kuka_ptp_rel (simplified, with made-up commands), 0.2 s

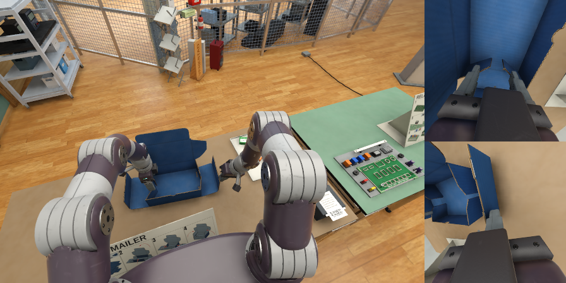R joints 16 34 59 75 84 26 -89, 439 -197 88, 25 39 -89, -8 -90 -42, 0. L joints -9 55 33 60 0 32 -86, 519 116 86, 1 0 -100, -100 9 -1, 68. Torso joints 933. Base. Camera 14 -25 905, 61 -18 -77, -29 -96 0

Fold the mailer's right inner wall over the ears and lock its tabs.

R: PTP_REL {A1 -3.91, A2 -0.05, A3 -5.05, A4 4.26, A5 -4.44, A6 -2.56, A7 7.74}
R: GRIP(0.1)
L: PTP_REL {A1 -0.06, A2 0.01, A3 -0.01, A4 0.00, A5 -0.04, A6 0.01, A7 0.10}
L: GRIP(68.4)
